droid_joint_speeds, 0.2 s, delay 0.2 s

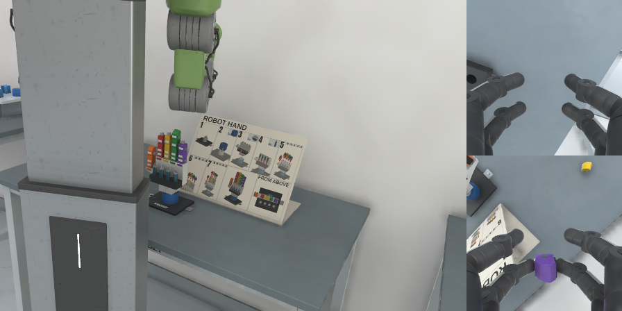R joints -3 6 78 31 118 165 90, 545 -124 1063, -7 19 -98, 91 41 1, 42, tips 19 -29 146, 18 29 147, -18 18 144, -18 -18 144. L joints 24 -2 52 44 38 -114 -79, 495 385 840, 0 0 -100, 5 100 0, 42, tips 18 29 146, 18 -29 146, -18 -28 147, -18 29 147. Torso joints 773. Base. Camera -992 -393 1442, 93 6 -35, 9 -99 9

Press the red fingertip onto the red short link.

[-0.01, -0.02, 0.02, 0.00, -0.01, 0.01, 0.00, 0.67, 0.000, 0.000, 0.000, 0.000, 0.000, 0.000, 0.000, 0.000, 0.000, 0.000, 0.000, 0.000, 0.01, -0.01, 0.00, 0.01, 0.00, 0.00, -0.01, 0.67, 0.000, 0.000, 0.000, 0.000, 0.000, 0.000, 0.000, 0.000, 0.000, 0.000, 0.000, 0.000, 0.000, -0.045, 0.100, -0.26]
